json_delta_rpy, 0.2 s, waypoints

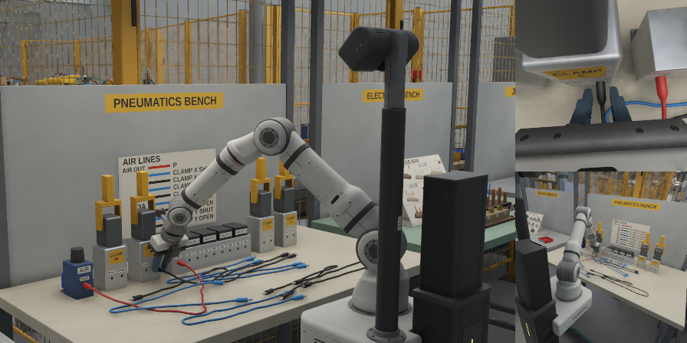R 701 261 50, 50 1 -86, 3 -100 1, 24. Base. Camera -955 1321 633, 74 -65 -15, -66 -75 0

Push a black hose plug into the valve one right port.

{"arm": {"position": {"x": -0.7, "y": -0.1, "z": 2.5}}, "base": {"forward": 0.2, "left": 0.0, "turn_left": 0.0}}
